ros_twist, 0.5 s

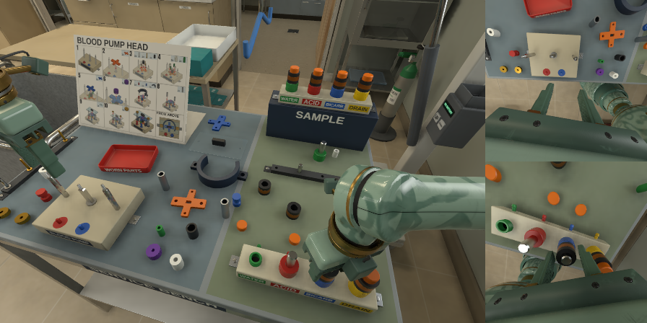R 325 -132 933, 0 0 -100, 38 -93 0, 45. L 399 366 1082, 0 0 -100, -35 -94 0, 47. Base. Head 5 45. Camera 151 7 1366, 70 6 -71, 9 -100 0

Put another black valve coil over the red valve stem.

right_twist: {linear: {x: 0.044, y: 0.011, z: 0.068}, angular: {x: 0.00, y: 0.00, z: -0.35}}
right_gripper: {position: 0.045}
left_twist: {linear: {x: 0.000, y: 0.000, z: 0.000}, angular: {x: 0.00, y: 0.00, z: 0.00}}
left_gripper: {position: 0.047}
cmd_vel: {linear: {x: 0.000, y: 0.000}, angular: {z: 0.000}}
head: {pan: 0.00, tilt: 0.00}
